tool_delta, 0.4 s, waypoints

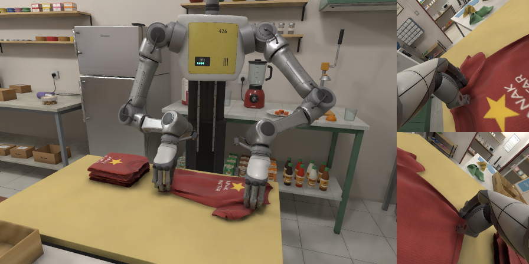R -100 455 777, 0 100 0, -27 0 -96, 15, tips 16 33 135, 25 64 136, 6 66 136, -11 65 131. L 178 455 692, 0 100 0, 27 0 96, 26, tips 15 -28 134, 25 -70 135, 6 -69 135, -11 -65 132. Base. Camera 472, 1 31 95, 100 -2 0

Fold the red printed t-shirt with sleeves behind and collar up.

R500496505500500500485t501511499i500489499m500492500r500492500 L500505503500500500489t500495500i500507500m500506500r500510500 B500500500
